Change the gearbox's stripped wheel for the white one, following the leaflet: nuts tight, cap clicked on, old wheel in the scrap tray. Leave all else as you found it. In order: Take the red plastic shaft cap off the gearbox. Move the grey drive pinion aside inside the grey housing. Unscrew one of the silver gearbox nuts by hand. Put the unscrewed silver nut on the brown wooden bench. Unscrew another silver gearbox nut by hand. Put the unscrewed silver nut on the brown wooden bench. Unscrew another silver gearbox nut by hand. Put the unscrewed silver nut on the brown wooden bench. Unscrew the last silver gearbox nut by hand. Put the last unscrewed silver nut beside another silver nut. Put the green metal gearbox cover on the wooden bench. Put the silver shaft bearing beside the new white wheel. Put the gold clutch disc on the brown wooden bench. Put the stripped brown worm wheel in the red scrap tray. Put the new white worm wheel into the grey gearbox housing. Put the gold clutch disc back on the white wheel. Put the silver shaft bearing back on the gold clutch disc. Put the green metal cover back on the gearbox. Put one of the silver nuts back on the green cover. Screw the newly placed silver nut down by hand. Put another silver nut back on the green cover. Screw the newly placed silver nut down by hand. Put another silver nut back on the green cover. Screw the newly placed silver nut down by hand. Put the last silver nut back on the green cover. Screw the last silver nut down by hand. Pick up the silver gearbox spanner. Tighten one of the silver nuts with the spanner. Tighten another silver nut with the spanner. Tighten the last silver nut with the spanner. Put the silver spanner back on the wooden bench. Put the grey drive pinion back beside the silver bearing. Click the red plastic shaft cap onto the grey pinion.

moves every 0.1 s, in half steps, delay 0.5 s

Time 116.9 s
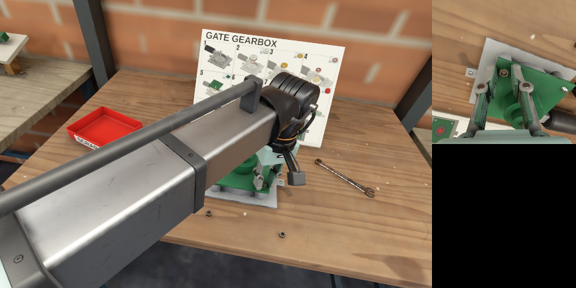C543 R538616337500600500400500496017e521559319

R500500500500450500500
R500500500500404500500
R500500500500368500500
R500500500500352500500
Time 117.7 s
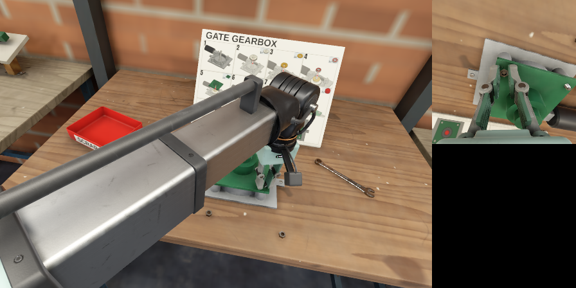C543 R538616337500600500407500463012e521559319

R500500500500342500500
R500500500500342500500
R500500500500342500500
R500500500500342500500
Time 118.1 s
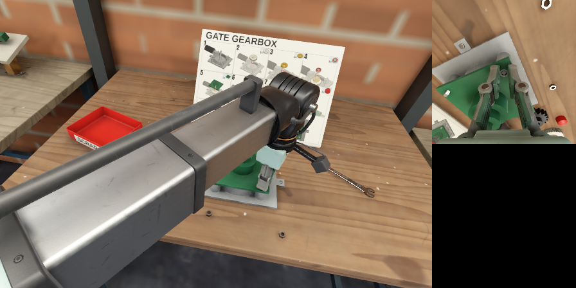C543 R538616337500600500467500406012e521559319

R500500500500342500500
R500500500500342500500
R500500500500342500500
R500500500500342500500
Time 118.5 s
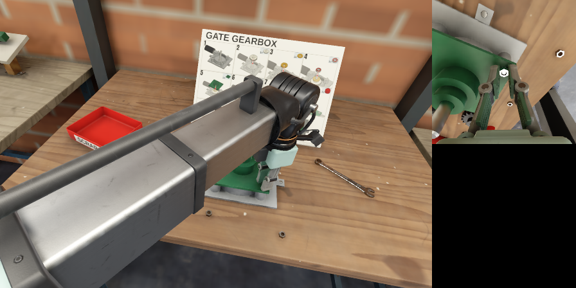C543 R538616337500600500551500414012e521559319

R500500500500342500500
R500500500499342498500
R500500500500342500500
R500500500500342500500
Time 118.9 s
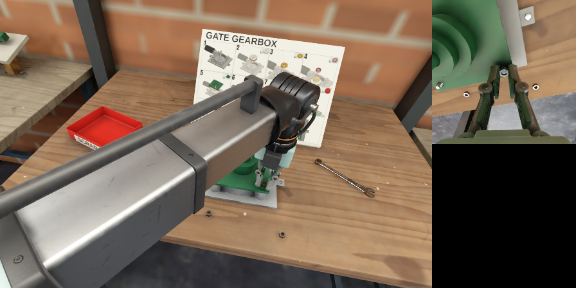C543 R538616337500600500599500484012e521559319

R500500500500342500500
R500500500500342500500
R500500500500342500500
R500500500500350500500
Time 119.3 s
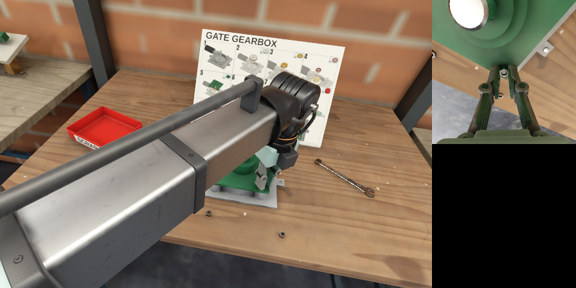C543 R538616337500600500568500573012e521559319

R500500500500390500500
R500500500500436500500
hold
hold
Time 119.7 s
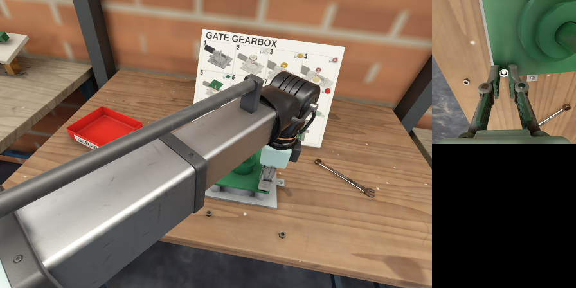C543 R538616337500600500499500600012e521559319

hold
hold
hold
R500500500500500500510
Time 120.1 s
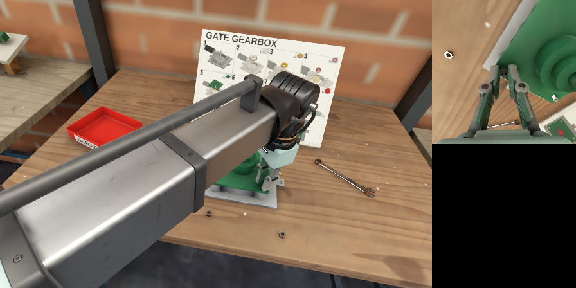C543 R538616337500600500453500588012e521559319

R500500500500500500509
hold
hold
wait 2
R500500500500526500500
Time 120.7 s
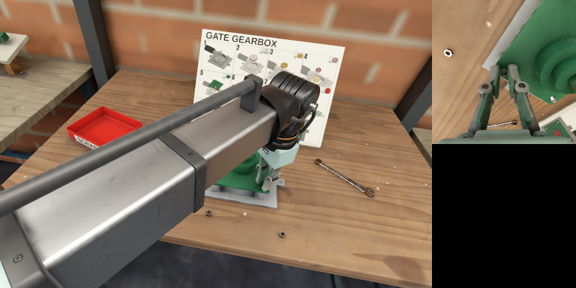C543 R538616337500600500452500588016e521559319

R500500500500572500500
R500500500500616500500
R500500500502644499500
R500500500500654500500
R500500500500656500500
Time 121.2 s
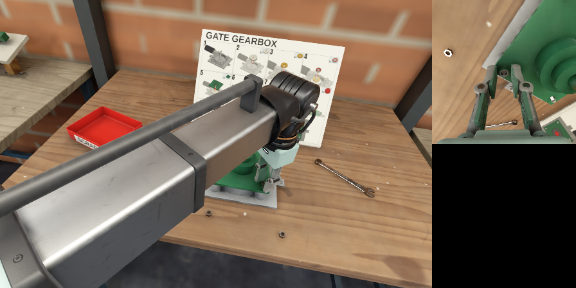C543 R538616337500600500454500589022e521559319

R500500500500658500500
R500500500500658500500
R500500500500658500500
R500500500500658500500
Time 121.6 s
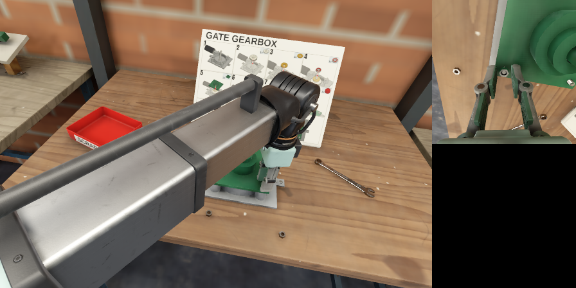C543 R538616337500600500511500599022e521559319

R500500500500658500500
R500500500500658500500
R500500500500658500500
R500500500500658500500
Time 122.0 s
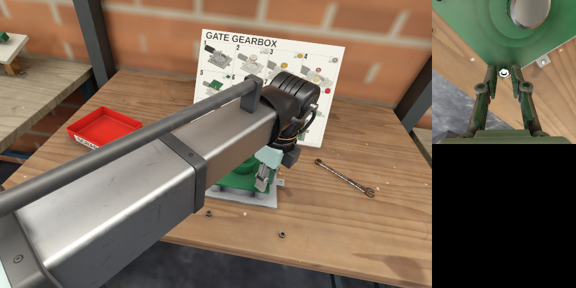C543 R538616337500600500589500547022e521559319

R500500500500658500500
R500500500500658500500
R500500500500658500500
R500500500500658500500
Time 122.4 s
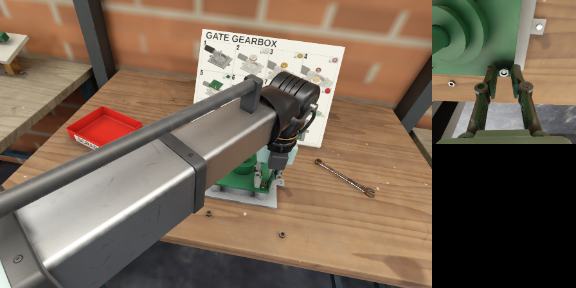C543 R538616337500600500593500462022e521559319

R500500500500658500500
R500500500500658500500
R500500500500658500500
R500500500500658500500
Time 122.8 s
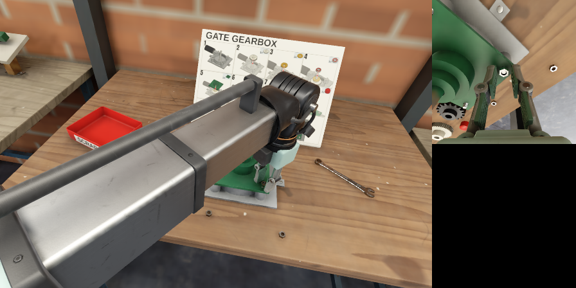C543 R538616337500600500531500405022e521559319

R500500500500658500500
R500500500500658500500
R500500500500632500479
R500500500500586500500
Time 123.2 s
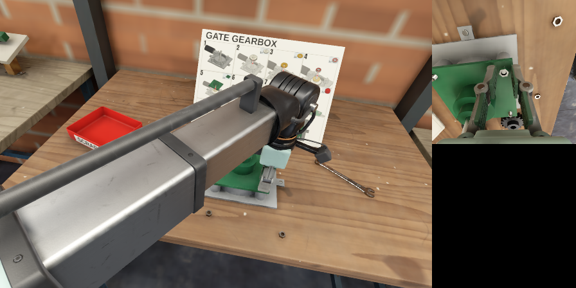C543 R538616337500600500447500415022e521559319

hold
hold
hold
hold
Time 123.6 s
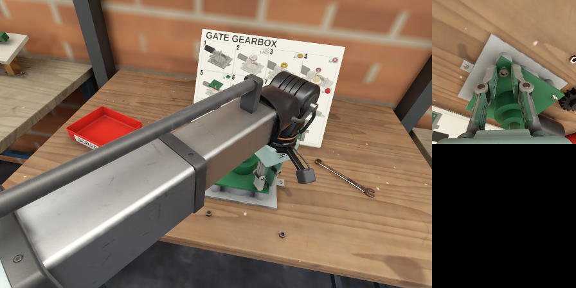C543 R538616337500600500403500475022e521559319

hold
hold
hold
hold
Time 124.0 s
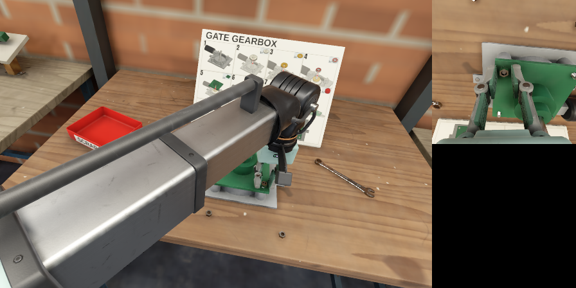C543 R538616337500600500400500502022e521559319

R500500500500476500500
R500500500500432500500
R500500500500390500500
R500500500500364500500
R500500500500354500500
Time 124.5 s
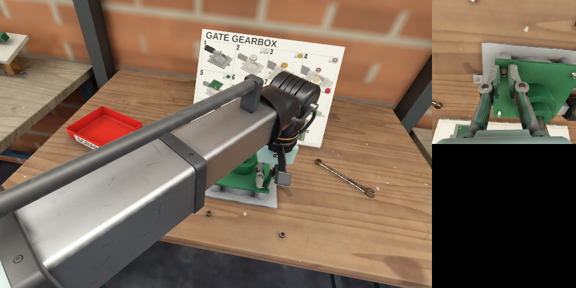C543 R538616337500600500400500502012e521559319

R500500500500350500500
R500500500500348500500
R500500500500348500500
R500500500500348500500
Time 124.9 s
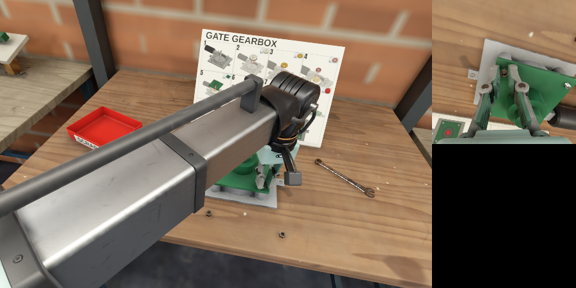C543 R538616337500600500410500456012e521559319

R500500500500350500500
R500498500500350500500
R500498500500350500500
R500498500500348500500
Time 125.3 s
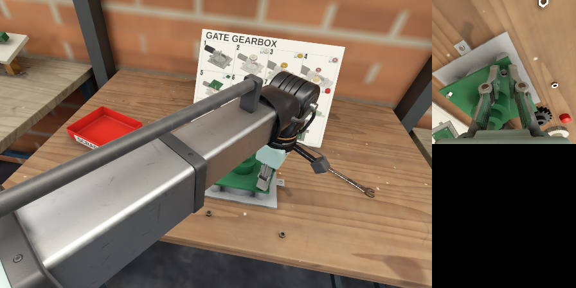C543 R538616337500600500472500404012e521559319

R500498500500348500500
R500498500500348500500
R500498500500350500500
R500498500500350500500
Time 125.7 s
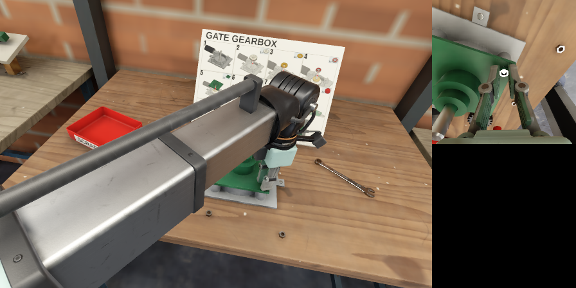C543 R538616337500600500543500410012e521559319

R500498500500350500500
R500498500500348500500
R500498500500348500500
R500498500500348500500
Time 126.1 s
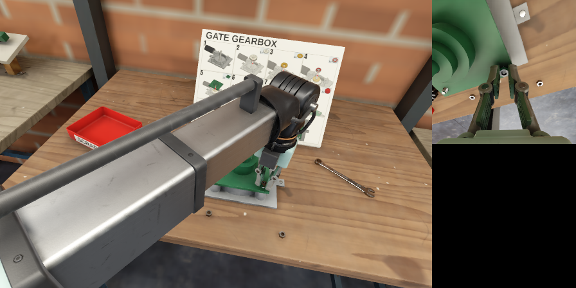C543 R538616337500600500596500471012e521558319

R500498500500350500500
R500498500500374500500
R499500498500418500500
hold
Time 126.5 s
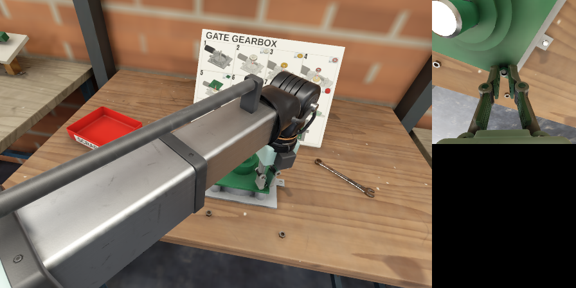C543 R538616337500600500586500551012e521558319

hold
R500500500
hold
R500498500
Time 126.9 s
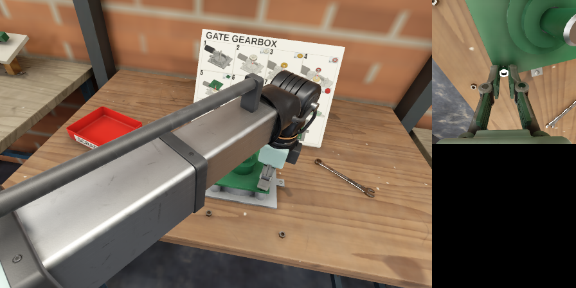C543 R538616337500600500526500597012e521558319

R500486500
R500474500500506500500
R501468497500534500500
R499472491500570500500
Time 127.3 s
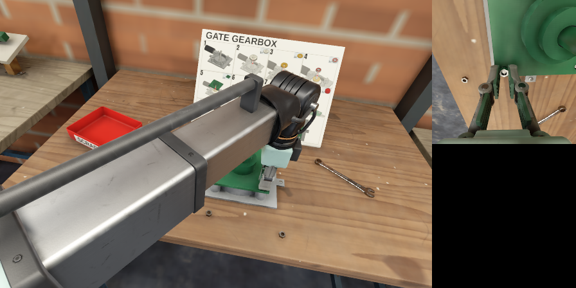C543 R538616337500600500515500599012e521558319

R497480482500604500500
R496490473500626500500
R495504462500638500500
R496516452500648500500
R494530443500652500500
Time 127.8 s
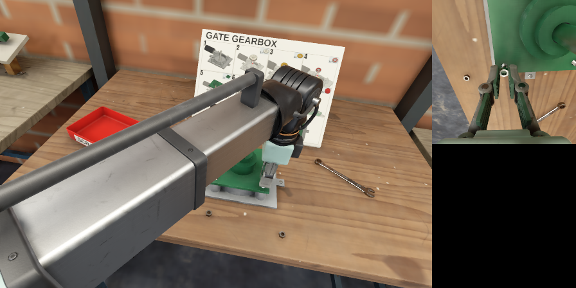C543 R538612337500600500524500597012e521555319

R493542441500654500500
R493550444500652500500
R495554450498646501500
R497550463498636501500
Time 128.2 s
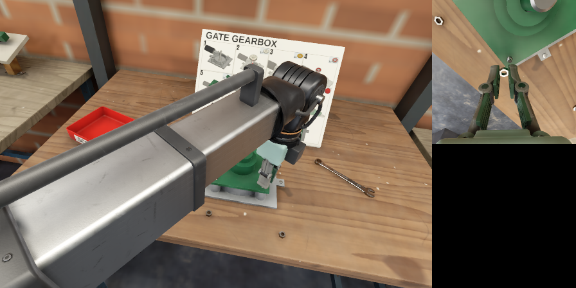C543 R537611331500600500585500552012e520554314

R497548475498620501500
R498544487499584498500
R498542494
R499534498
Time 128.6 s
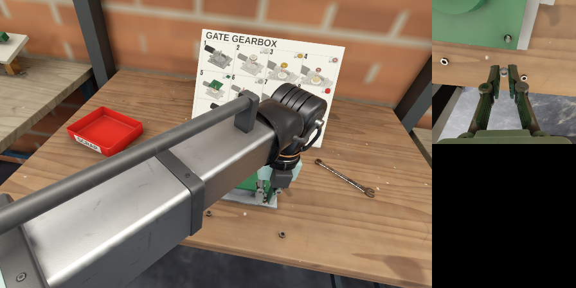C543 R536618322500600500596500471012e518561305

R500524500
R500514500
hold
hold
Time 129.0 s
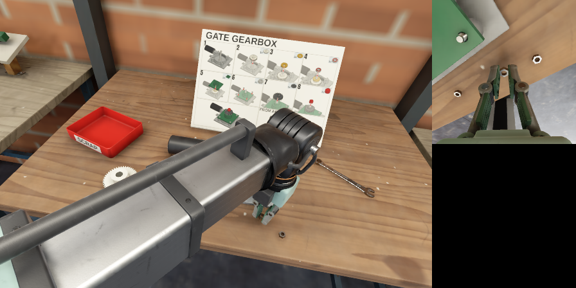C543 R536626319500600500568500426012e517567303

R500502500501500502511
hold
hold
hold
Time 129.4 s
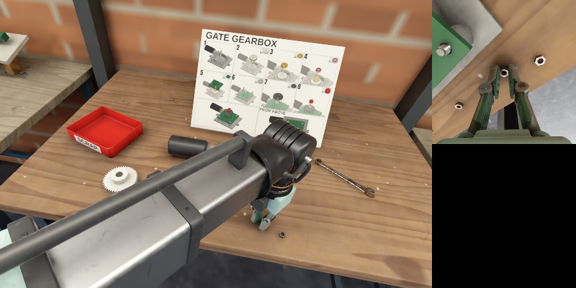C543 R536629319500600500566499425012e517569303

R500496500
R500482500
R498462501500506500500
R497434507500528500500
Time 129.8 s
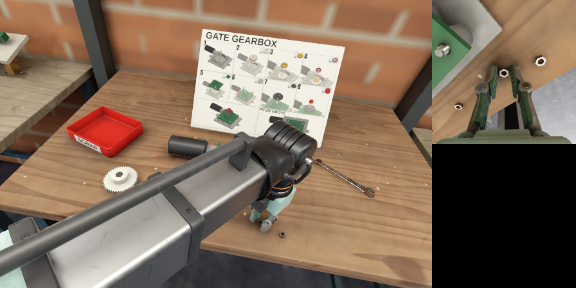C543 R536629319500600500566500425024e518570302

R493408515500554500500
R483384536500584500500
R474370557500606500500
R463370584500624500500
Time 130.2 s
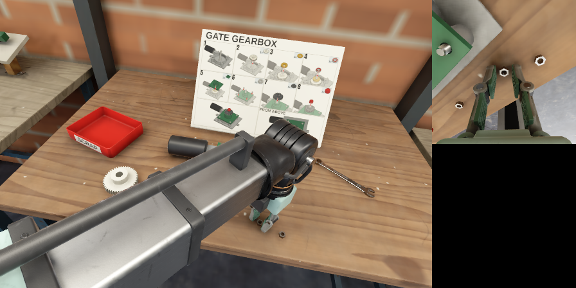C543 R536627319500600500566500425024e518568302

R456382601500634500500
R448406619500640500500
R442430628500642500500
R439464637500642500500
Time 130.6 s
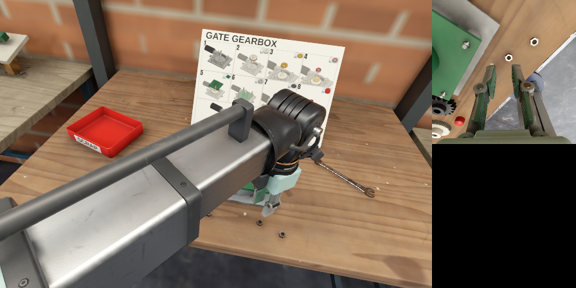C543 R533608325500600500525500403024e516554306

R437498641501642502500
R440542634501640502500
R445582621501636502500
R459602592500624500500
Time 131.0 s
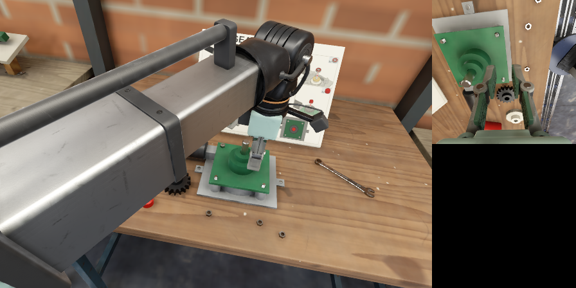C543 R525593344501600500451500413024e510539322

R474604557500608500500
R486578529502580499500
R495546511
R498520504503522501500
